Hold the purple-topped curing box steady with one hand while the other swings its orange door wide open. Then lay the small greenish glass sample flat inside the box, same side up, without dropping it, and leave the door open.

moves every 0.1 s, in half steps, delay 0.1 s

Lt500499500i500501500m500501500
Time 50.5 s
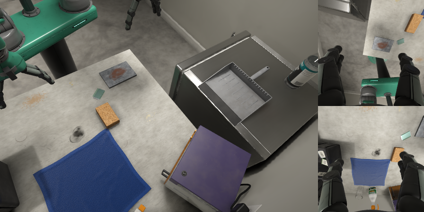C558 R411630339500600500571500570126t500425646i512574647m488574647e369533378 L498617419500600500428500430126t500575645i512426647m488426647e455533463

R507500493499504499500t500506500i500494500m500494500 L500506494499500499500t500494500i500506500m500506500
R518500484499512496500t500512500i500489500m500489500 L501514484496500496500t500488500i500512500m500512500
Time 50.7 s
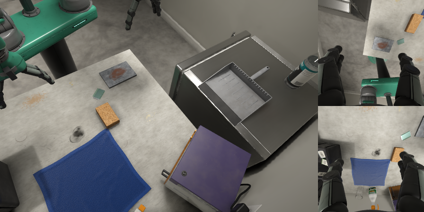C558 R411630339500600500572500570126t500425646i512574647m488574647e369533378 L498617419500600500428500430126t500574646i512427647m488427647e455533463

R538500470496528490500i500489500m500489500 L501526467490500493500t500488500i500512500m500512500
R561500456494542483500t500510499i500490499m500490499 L504536448486502489500t500490500i500511500m500511500
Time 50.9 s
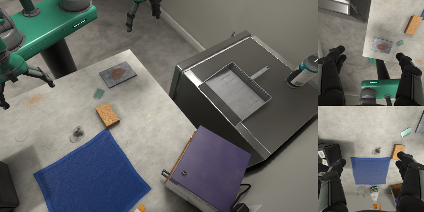C558 R414630337502600499576499565115t500433646i512566647m488566647e370534377 L499619417502600498428500430115t500567646i512435647m488435647e455534463

R586500444493556479500t500507500i500489500m500489500 L505548429482502485500t500493500i500511500m500511500
R606502439493566473500t500506500i500489500m500489500 L507558414477502480500t500495500i500511500m500511500
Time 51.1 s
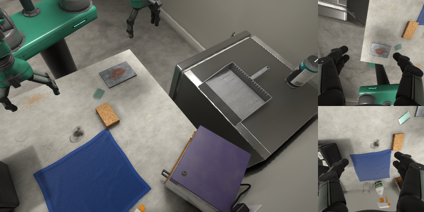C558 R421630331508600496585495552104t500439646i512560647m488560647e373535376 L499623410506600493428499431103t500561646i512441647m488441647e454535461

R618504440496572467500t500505500i500488500m500488500 L505564404474502478500t500495500i500511500m500511500
R626502444498574465500t500506500i500489500m500489500 L507564397473502476500t500494500i500511500m500511500
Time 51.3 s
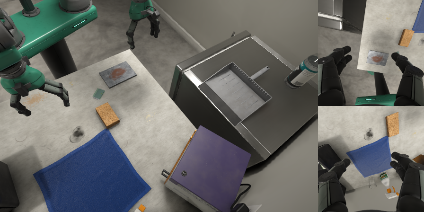C558 R433630325516598491595488529093t500442646i512553647m488553647e379537373 L500629401513598485427499431093t500558646i512448647m488448647e453538458

R628504450500572463500t500507500i500489500m500489500 L505562395473502476500t500493500i500511500m500511500
R633504457503572460500t500508500i500488500m500488500 L504560391470502476500t500492500i500511500m500511500
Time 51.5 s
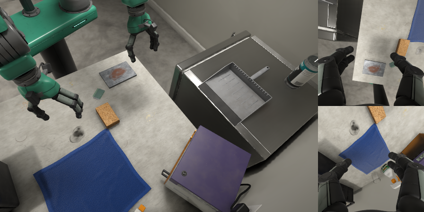C558 R446630319524596486597476504084t500446646i512546647m488546647e386540371 L501636390520595477427499432084t500554646i512454647m488454647e451542453

R633506463508570458500t500509500i500488500m500488500 L505556390470502476500t500491500i500512500m500512500
R636506465511570455500t500509500i500495500m500495500 L506558388472502475500t500491500i500512500m500512500
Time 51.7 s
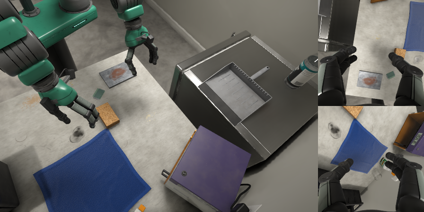C558 R460631315532593481591464479072t500450646i512540647m488540647e393543370 L502642378528590467426498433073t500550646i512460647m488460647e449547447

R636504468512568453500t500509500i500495500m500495500 L505556387472502475500t500491500i500512500m500512500
R636510474515564453500t500509500i500496500m500496500 L506554385472502475500t500491500i500512500m500512500
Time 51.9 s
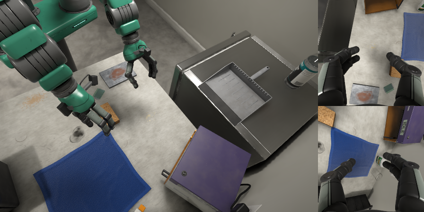C558 R474631311541588476576452456063t500456646i512536647m488536647e400548369 L502648366535584459426499433060t500544646i512467647m488467647e447553440

R631508478517560452500t500510500 L508550392473502476500t500489500i500506500m500506500
R624506482518554453500t500509499i500491499m500491499 L508546398474502478500t500488500i500506500m500506500
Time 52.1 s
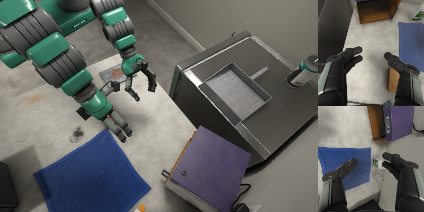C558 R488632308548583471556445438055t500461646i512533647m488533647e407553368 L503653355541577452425499434048t500539646i512474647m488474647e444561432

R607508485518546456500t500502500i500499500m500499500 L508536409476502479500t500487500
R578506493514532469500t500502500 L504530436483502486500t500498499i500503499m500503499
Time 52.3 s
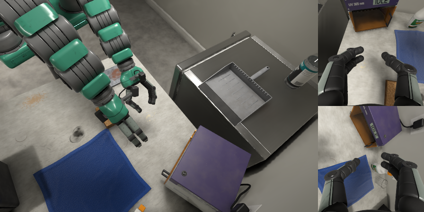C558 R501632306555577467534443425046t500466645i512530647m488530647e414559368 L504657344547570446425499434039t500532646i512476647m488476647e441570425

R551504494510520479500 L504520459487502490500t500489496i500510497m500510497e493548482
R538504498507514482500t500501500 L504510467490502493500t500496500i500501500m500501500
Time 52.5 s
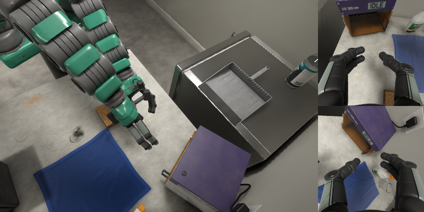C558 R508633305558573464521444420047t500466646i512531647m488531647e419563367 L505659338549565442425499434033t500528646i512478646m488478646e439578421

R535504498507512484500 L501514470491502494500t500490498i500505499m500505499
R535504498506512486500 L506514472493500493500t500503501i500496501m500496501
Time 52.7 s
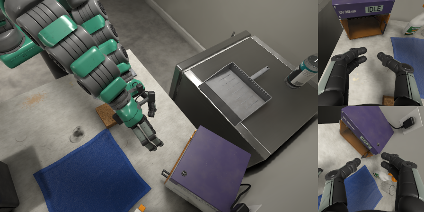C558 R512633305561571464514446417047t500467646i512531647m488531647e421565367 L505660335551562440424499435024t500523644i512482646m488482646e439581420

R535504496506514486500 L504514470493500493500t500501501e507558507
R535506498507514484500 L503518472493502493500
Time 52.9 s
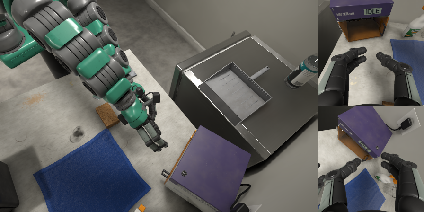C558 R516633304562568462507447416047t500467646i512532647m488531647e423567367 L506662332553559439424500434024t500522644i512481646m488481646e439587420

R537506497510514484500 L501520470491502494500e531560514
R544506498511516480500 L504518465491502494500e537558508
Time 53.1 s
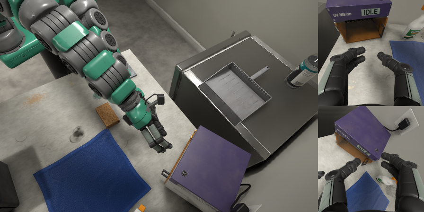C558 R519634304564566461500449414047t500467646i512532647m488532647e425570367 L506663329554557438424500435028t500524645i512479646m488479646e440593421

R551506497513518479500 L505518460490502493500e538554498
R555506498513518479500 L508520460490500493500e537556494
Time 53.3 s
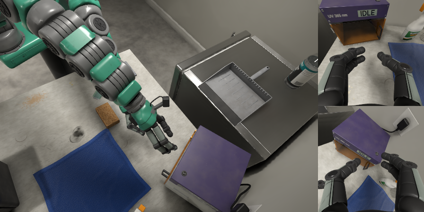C558 R524634304566564460491454412047t500467646i512532647m488532647e427573367 L506665325555554436424500435028t500524646i512479646m488479646e444599422

R552508498513516479500 L507516459489502492500e537560494
R552510498511516477500 L508516460490502490500e540568497
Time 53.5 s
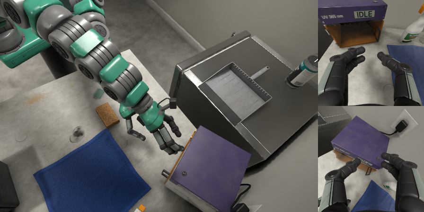C558 R530635303568561459482459411047t500467646i512532647m488532647e431576366 L507667321556550434424499435028t500523646i512479646m488479646e448605421

R552506498511516477500 L508514460490502490500e540572497
R551510503513516479500 L511514463491500492500e537572494
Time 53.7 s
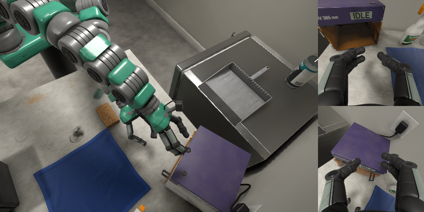C558 R535635303570557457474464410047t500467646i512532647m488532647e434581366 L508669316557546432423500436028t500523646i512479646m488479646e452611421

R551516503514514480500 L513514465490500493500
R552512501513514479500 L511516466491500494500
